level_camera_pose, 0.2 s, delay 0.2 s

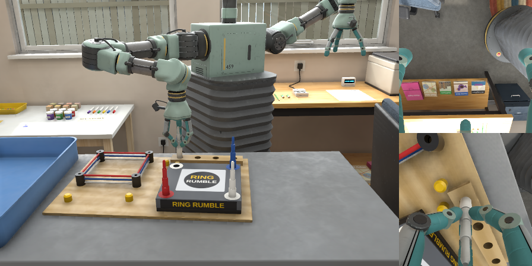R -80 446 1137, 0 100 -1, 87 0 50, 10, tips 0 -13 146, 12 7 146, -11 6 146. L 576 200 1486, -1 100 0, -89 -1 -47, 142, tips 0 82 147, 71 -41 147, -71 -41 147. Base. Camera 528, -1 34 94, 100 2 0
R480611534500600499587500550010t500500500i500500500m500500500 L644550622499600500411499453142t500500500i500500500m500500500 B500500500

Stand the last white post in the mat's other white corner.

R480607534500600500587500550000t500512494i484491491m515491491 L644550622499600500411499454142
